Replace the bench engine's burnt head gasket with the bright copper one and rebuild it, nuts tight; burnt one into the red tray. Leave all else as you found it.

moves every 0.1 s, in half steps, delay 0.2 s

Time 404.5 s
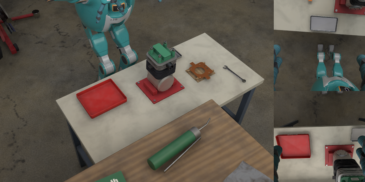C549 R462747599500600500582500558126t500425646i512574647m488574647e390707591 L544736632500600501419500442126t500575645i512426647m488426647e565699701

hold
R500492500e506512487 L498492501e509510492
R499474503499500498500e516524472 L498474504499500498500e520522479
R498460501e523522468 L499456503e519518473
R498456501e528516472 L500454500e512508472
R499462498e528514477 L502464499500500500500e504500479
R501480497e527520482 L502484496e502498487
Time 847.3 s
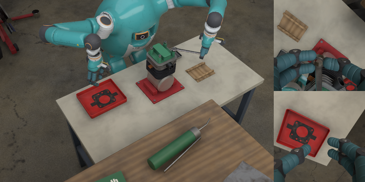C549 R453775507499600500456499410028t500477645i512522647m488522647e393737547 L583769548494599512464509407011t500514629i512487631m488486631e599729612

L497498490498502501500
L495498487498506501500
L495500482498508501500
L494500481498508501500
L494500481498508501500
L492498482498510501500
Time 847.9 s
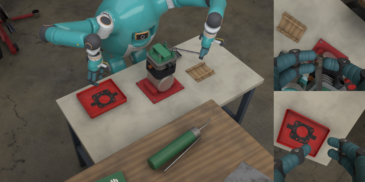C549 R453775507499600500456499410028t500477645i512522647m488522647e393737547 L582769547494599512460509409011t500514629i512487631m488486631e598729611

L492498482497510499500
L492500482497508499500
L492500482500508500500
L492500482501510502500
L492498482498510501500
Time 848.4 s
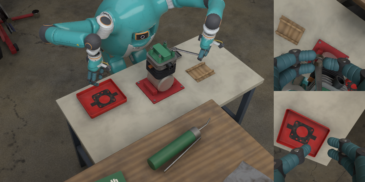C549 R453775507499600500456499410028t500477645i512522647m488522647e393737547 L581769544496599511454508412011t500514629i512487631m488486631e596729609

L490498483498508501500
L490498483498508501500
L490500483498508501500
L490500483498510501500
L489500481498510501500t500491495i500513494m500515490
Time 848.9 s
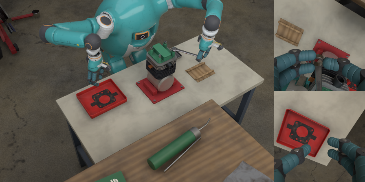C549 R453775507499600500456499410028t500477645i512522647m488522647e393737547 L580769542496599512447508416011t500513629i512486631m488485632e593730606

L489498481498508501500
L487498482498508501500
L488500484500510500500
L488500484500510500500
L487498482498508501500
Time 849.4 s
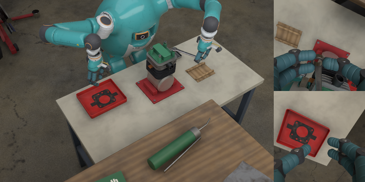C549 R453775507499600500456499410028t500477645i512522647m488522647e393737547 L579769539497599512441508419011t500513630i512486631m488485632e590730604

L487498482498510501500
L487500482498510501500
L487500485498510501500
L487500485500508500500
L486500483500508500500
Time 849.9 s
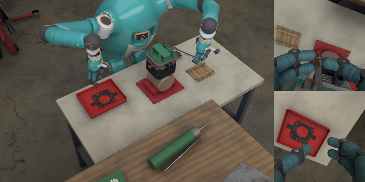C549 R453775507499600500456499410028t500477645i512522647m488522647e393737547 L577769537498599512436508424011t500513630i512486631m488485632e587730602

L486500483498510501500
L486498483498510501500
L484498484498510501500
L484500484500510500500
L484500484501510502500
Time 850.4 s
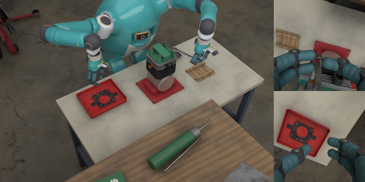C549 R453775507499600500456499410028t500477645i512522647m488522647e393737547 L576769535499599512430508429011t500513630i512486631m488485632e584730600

L484500484499510503500
L484500484498510501500
L482500485498510501500
L481500483498510501500
L499500498500500500500
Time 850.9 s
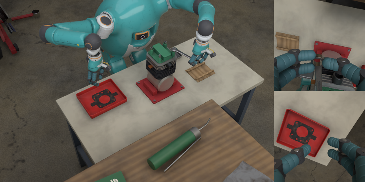C549 R453775507499600500456499410028t500477645i512522647m488522647e393737546 L574769533500599513425508434011t500513630i512486631m488485632e581731598

L503500501500498500500t500490492i500514492m500514492
L499500498i500514493
Lm500513493
hold
hold
L501500502498500501500
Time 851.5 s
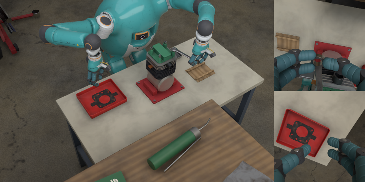C549 R453775507499600500456499410028t500477645i512522647m488522647e393737547 L574769533500599513425508435011t500513629i512486632m488485632e581731598

L506500506498494501500
L510500510500490500500e515490514
L511500512500488500500e515486514
L512498514501488502500
L512498514501488502500
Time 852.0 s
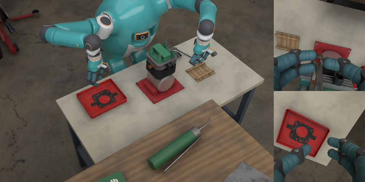C549 R453775507499600500456500410028t500477645i512522647m488522647e393737547 L575770535499599512428508431011t500514629i512487632m488486632e584730599

L516500504
L519498494500498500500
L525496488
L525496488
L517498493
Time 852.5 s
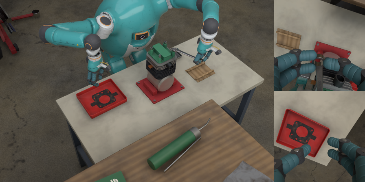C549 R453775507499600500456499410028t500477645i512522647m488522647e393737547 L580769535498599512434508426010t500514629i512488631m488486632e585729601

L505498497
Li500510494
hold
L500498500
L501486502
L507474505
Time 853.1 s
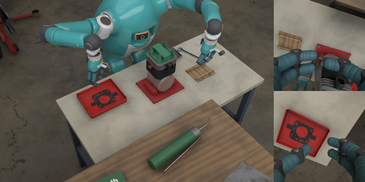C549 R453775507499600500456499410028t500477645i512522647m488522647e393737547 L582769534498599512433508426010t500514629i512488631m488486632e583730599

L530476515500502500500
L555488528501506502500
L578496540503508501500
L591498547503510501500
L598500550503510501500e547492542
